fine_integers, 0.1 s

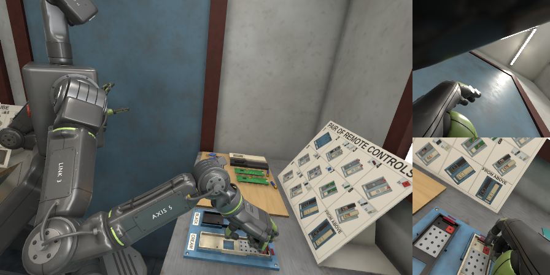R 328 -569 31, 11 11 -99, 76 -64 2, 32, tips 16 14 109, 16 79 109, 6 43 74, -10 40 66, -21 40 59. L 218 147 264, 84 -24 49, 44 -24 -86, 96, tips 15 12 123, 21 -106 124, 4 -106 125, -13 -107 122, -28 -104 102. Base. Camera -18 -821 435, 56 76 -33, 81 -58 8
32780,-56850,3140,-27968,-13015,-2302,3235,1566,1392,10869,1558,7920,10861,645,4335,7416,-959,3993,6568,-2102,3952,5938,21755,14730,26380,-7928,9345,-17472,9600,1505,1203,12307,2111,-10571,12422,396,-10625,12528,-1254,-10686,12156,-2815,-10440,10221,0,0,0

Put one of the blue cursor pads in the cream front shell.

33613,-55273,5256,-27772,-13369,-2312,2501,1666,1892,10669,1658,7420,10761,647,4343,7370,-964,3981,6563,-2158,3976,5886,21768,14726,26377,-7936,9345,-17473,9600,1501,1195,12310,2112,-10564,12424,395,-10617,12530,-1257,-10692,12154,-2817,-10435,10223,2,-5,0
